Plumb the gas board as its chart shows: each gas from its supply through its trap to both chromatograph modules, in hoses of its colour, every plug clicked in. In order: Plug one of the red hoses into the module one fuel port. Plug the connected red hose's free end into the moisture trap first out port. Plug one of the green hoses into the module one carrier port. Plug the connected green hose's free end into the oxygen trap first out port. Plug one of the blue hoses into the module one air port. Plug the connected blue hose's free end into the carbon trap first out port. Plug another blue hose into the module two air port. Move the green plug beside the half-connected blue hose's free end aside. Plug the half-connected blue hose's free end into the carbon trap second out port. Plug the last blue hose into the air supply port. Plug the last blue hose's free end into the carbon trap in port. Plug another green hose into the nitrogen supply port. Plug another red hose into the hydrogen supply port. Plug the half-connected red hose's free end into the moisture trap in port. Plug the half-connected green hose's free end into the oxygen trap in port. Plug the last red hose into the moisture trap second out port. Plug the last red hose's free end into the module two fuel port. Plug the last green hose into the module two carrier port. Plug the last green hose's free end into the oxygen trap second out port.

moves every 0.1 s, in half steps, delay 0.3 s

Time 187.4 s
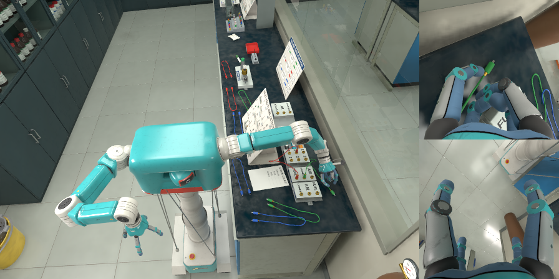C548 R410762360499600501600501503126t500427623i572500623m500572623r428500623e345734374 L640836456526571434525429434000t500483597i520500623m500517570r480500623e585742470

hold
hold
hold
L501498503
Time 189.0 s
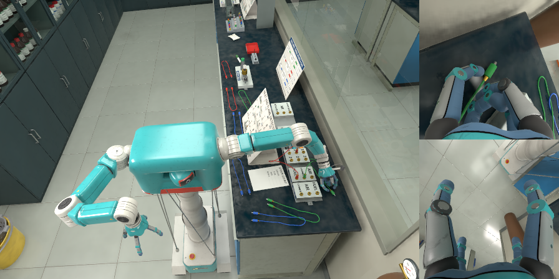C548 R410762360499600501600501503126t500427623i572500623m500572623r428500623e345734374 L640841453526571434525429434000t500483597i520500623m500516570r480500623e585746471

hold
Li501500500
hold
Li502500501
L499498502499502502500
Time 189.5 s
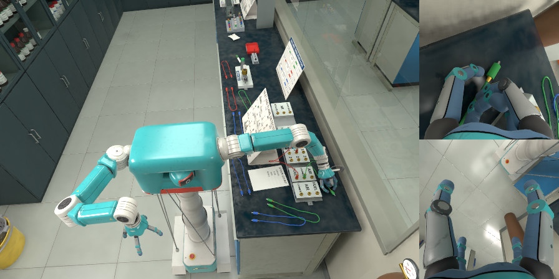C548 R410762360499600501600501503126t500427623i572500623m500572623r428500623e345734374 L641842453526571434525429434000t500483597i519500623m500517570r480500623e585748471

L499496502i503500502
hold
hold
Li501500500
Li499500499
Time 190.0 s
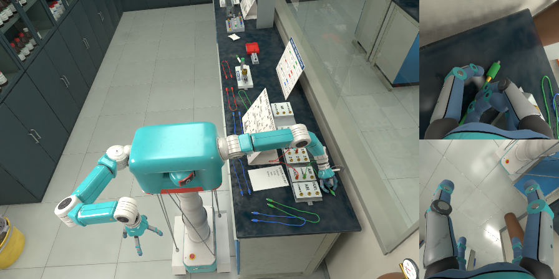C548 R410762360499600501600501503126t500427623i572500623m500572623r428500623e345734374 L640842453525571434525429434000t500483597i521500624m500516570r480500623e585748471

Li498500498
L502498501i497500498
Li499500500
hold
Li501500501
hold
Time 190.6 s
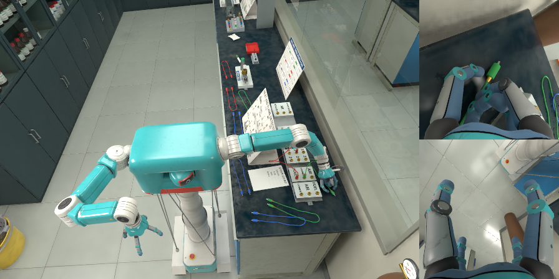C548 R410762360499600501600501503126t500427623i572500623m500572623r428500623e345734374 L641842453525571434525429434000t500483597i519500623m500517570r480500623e585748471

hold
Li490500500r510500500
hold
Li490500500r510500500
Li490500499r507500500
Li494500499
Li497500499
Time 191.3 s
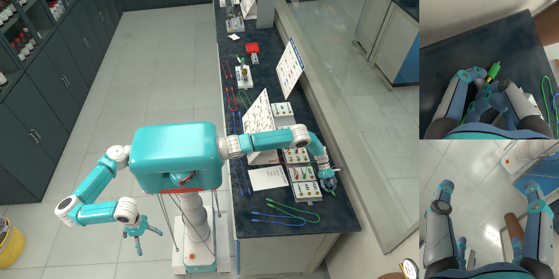C548 R410762360499600501600501503126t500427623i572500623m500572623r428500623e345734374 L641842453525571434525429434000t500483597i512500624m500517570r489500623e585748471

Li496500498r506500498
Lr508500497
Li494500497r510500495
Li493500496r511500494
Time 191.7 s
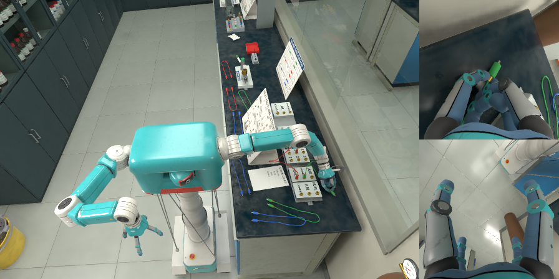C548 R410762360499600501600501503126t500427623i572500623m500572623r428500623e345734374 L641842453525571434525429434000t500483597i508500624m500516570r491500624e585748471

Li492500496r511500493
Li490500495r512500492
hold
L500490500
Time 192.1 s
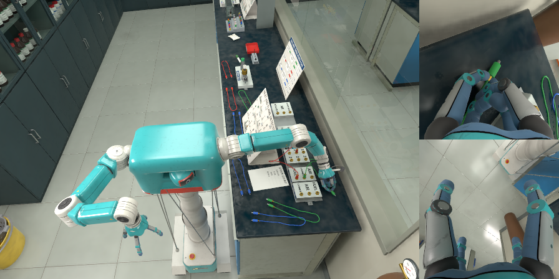C548 R410762360499600501600501503126t500427623i572500623m500572623r428500623e345734374 L641842453525571434525429434000t500483597i508500624m500516570r493500624e585748471

L500482500
L499470502
L501464503
L500476500
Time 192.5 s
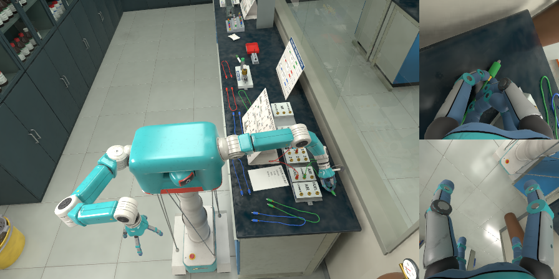C548 R410762360499600501600501503126t500427623i572500623m500572623r428500623e345734374 L641841453525571434525429434000t500483597i509500624m500517570r493500623e585747471

L500490500
hold
hold
L499480502503500499500
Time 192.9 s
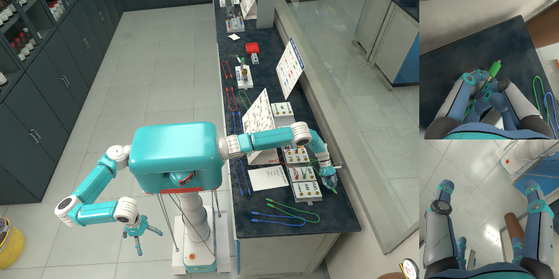C548 R410762360499600501600501503126t500427623i572500623m500572623r428500623e345734374 L641836453525571434525429434000t500483597i509500624m500516571r493500623e585743469

L500464504507500499500
L502466516519500495500
L504478532533498494500
L508488558542496494500
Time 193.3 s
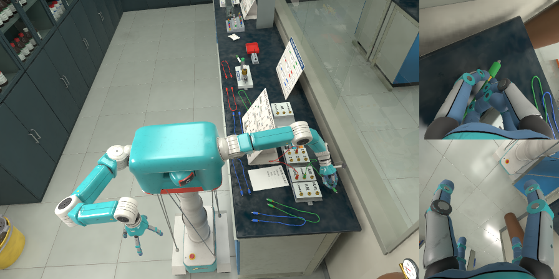C548 R410762360499600501600501503126t500427623i572500623m500572623r428500623e345734374 L641832453525572436525431432000t500483597i509500624m500516570r493500623e585739468

L510492584546494493500
L512496605544492494500
L515498613539492495500
L515502615538492498500
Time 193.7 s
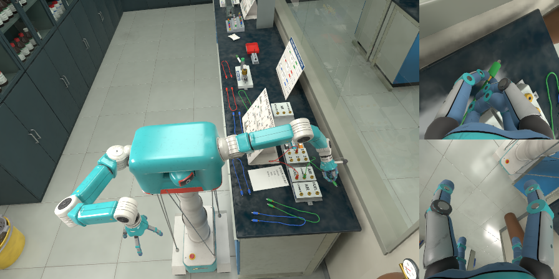C548 R410762360499600501600501503126t500427623i572500623m500572623r428500623e345734374 L642830466531586460524452415000t500483597i509500624m500516570r493500623e583730464

L513502609537490500500
L509500602538488503500
L505500591537486505500
L503500571533486505500
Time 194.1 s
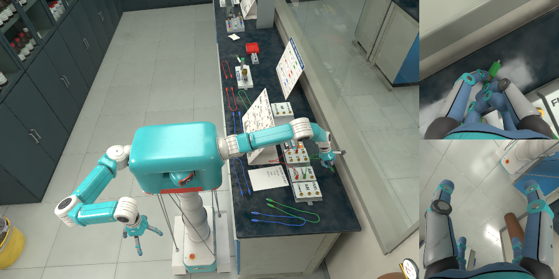C548 R410762360499600501600501503126t500427623i572500623m500572623r428500623e345734374 L646830491534593488529478407000t500483597i509500624m500516570r493500623e584732466

L500500552527488507500
L499498534521490507500
L498498521515492506500
L496498514512494507500
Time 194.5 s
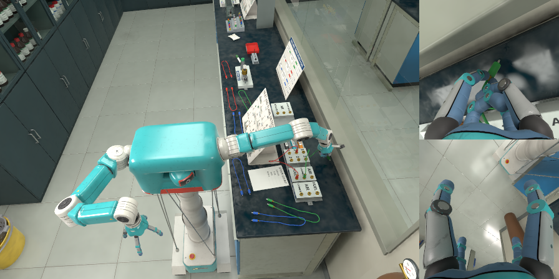C548 R410762360499600501600501503126t500427623i572500623m500572623r428500623e345734374 L647830508530594515539502408000t500483597i509500624m500516570r493500623e584735468

L495498511510496506500
L497498507508496506500
L498498506507496505500
L498498504
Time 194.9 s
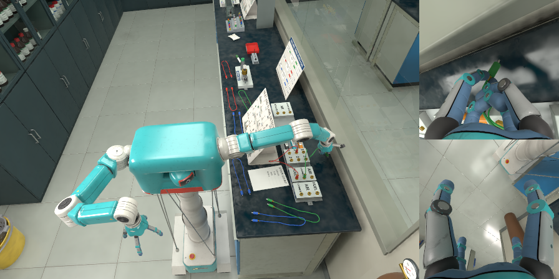C548 R410762360499600501600501503126t500427623i572500623m500572623r428500623e345734374 L646830512525593526543513411000t500483596i509500624m500516570r493500623e584736468

hold
hold
R499494502 L499494502
R499482502e503494499 L499482502e500484500
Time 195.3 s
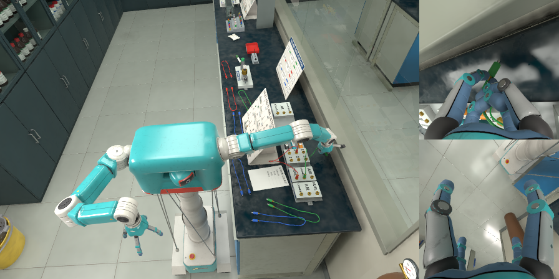C548 R410762360499600501600501503126t500427623i572500623m500572623r428500623e345734374 L646830513522593529544517412000t500483597i509500624m500516570r493500623e585737468

R500466500e503482497 L500468500e500468504
R500456500e505468498 L500454500e500454506
R499448502e504462500 L499446502e498450504
R499448502e504462500 L499448502e498454499
R500458500e503468499 L500458500e500462500
